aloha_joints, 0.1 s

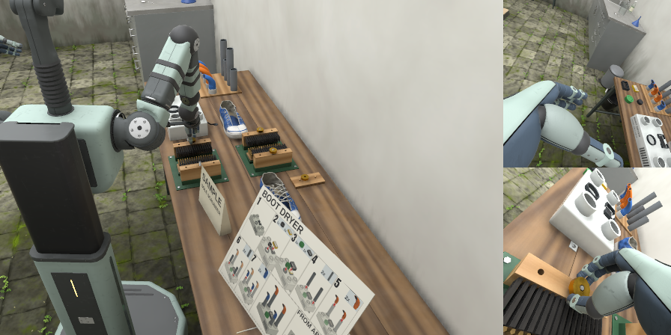R joints 139 19 -8 128 -6 26 -24, 458 -272 89, 0 0 -100, 100 3 0, 22, tips 14 23 104, 20 57 105, 5 57 106, -8 36 47. L joints 153 77 73 105 72 -19 18, 479 313 449, 36 -84 -42, -77 -51 38, 81, tips 13 10 103, 18 -89 104, 3 -89 105, -11 -90 102. Torso joints 693. Base. Camera -941 -535 967, 81 1 -59, 2 -100 1
[2.666, 1.345, 1.281, 1.837, 1.258, -0.323, 0.315, 1.00, 0.013, 0.010, 0.103, 0.018, -0.089, 0.104, 0.003, -0.089, 0.105, -0.011, -0.090, 0.102, 2.432, 0.326, -0.144, 2.229, -0.098, 0.446, -0.415, 0.27, 0.014, 0.023, 0.104, 0.020, 0.057, 0.105, 0.005, 0.057, 0.106, -0.008, 0.036, 0.047, 0.693, 0.000, 0.000, 0.000]

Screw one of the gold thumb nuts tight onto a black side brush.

[2.667, 1.346, 1.281, 1.840, 1.259, -0.323, 0.316, 1.00, 0.013, 0.010, 0.103, 0.018, -0.089, 0.104, 0.003, -0.089, 0.105, -0.011, -0.090, 0.102, 2.399, 0.144, -0.025, 2.246, 0.221, 0.488, 0.214, 0.08, 0.014, 0.038, 0.099, 0.019, 0.047, 0.102, 0.005, 0.047, 0.102, -0.008, 0.035, 0.047, 0.694, 0.000, 0.000, 0.000]
